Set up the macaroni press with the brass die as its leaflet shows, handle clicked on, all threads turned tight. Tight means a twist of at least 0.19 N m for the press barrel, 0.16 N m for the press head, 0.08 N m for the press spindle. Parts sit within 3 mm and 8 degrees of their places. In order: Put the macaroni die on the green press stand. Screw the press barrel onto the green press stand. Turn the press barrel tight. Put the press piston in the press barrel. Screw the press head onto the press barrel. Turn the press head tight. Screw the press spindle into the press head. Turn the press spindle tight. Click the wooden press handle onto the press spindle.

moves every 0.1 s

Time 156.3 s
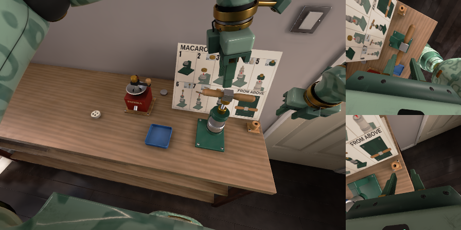C552 R597597324511594532594500467038e632536247 L532556322519598504505503400036e452508314

L446476493503457496500
L442486494503456494500
L443493494503458493500
L450496494502465493500
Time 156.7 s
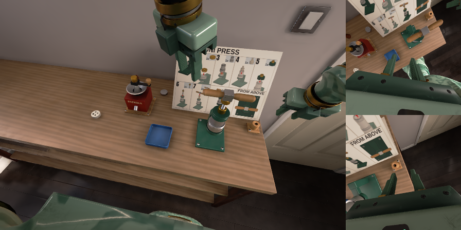C552 R597597324511594532594500467038e632536247 L508550320520596521563504422036e427504311

L459496495501472493500
L472497496500481495500
L483499497500488497500
L493500498
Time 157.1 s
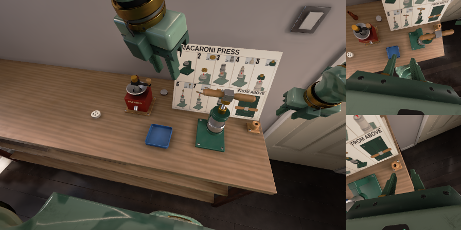C552 R597597324511594532594500467038e632536247 L498549318521594527580500440036e414505308

L498500499
hold
hold
hold
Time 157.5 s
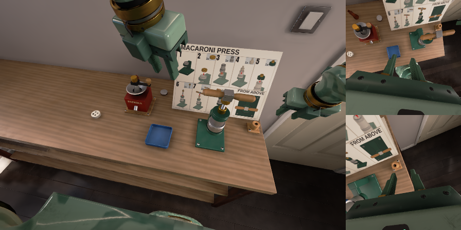C552 R597597324511594532594500467038e632536247 L497549318521594527580500441036e414505308

hold
hold
hold
hold
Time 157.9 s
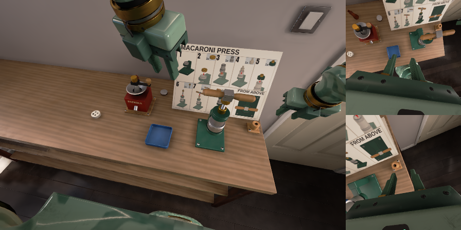C552 R597597324511594532594500467038e632536247 L497549318521594527580500441036e414505308

done
